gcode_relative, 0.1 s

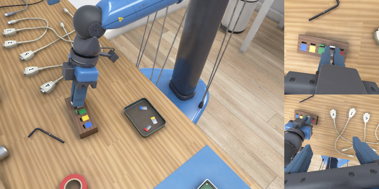R 528 97 276, 5 16 -99, 46 -88 -12, 94. L 525 262 50, 35 15 -93, 3 -99 -14, 11. Camera 552 660 561, -31 -53 -79, -89 45 5

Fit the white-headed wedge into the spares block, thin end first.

T2 G91 G1 X-0.6 Y0.6 Z-2.2 A-1.9 B0.0 C0.0 S0.2
